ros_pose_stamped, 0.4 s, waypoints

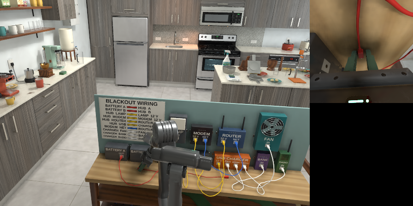R 491 223 15, -1 50 -86, -100 -2 0, 22. Base. Camera -682 6 983, 91 10 -40, 12 -99 2
pose: {position: {x: 0.4910, y: 0.2230, z: 0.0154}, orientation: {x: -0.689, y: 0.676, z: 0.188, w: 0.182}}
gripper: {position: 0.0218}
base: {forward: 0.0000, left: 0.0000, turn_left: 0.000}

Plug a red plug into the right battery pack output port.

pose: {position: {x: 0.4905, y: 0.2225, z: 0.0139}, orientation: {x: -0.689, y: 0.676, z: 0.187, w: 0.182}}
gripper: {position: 0.0000}
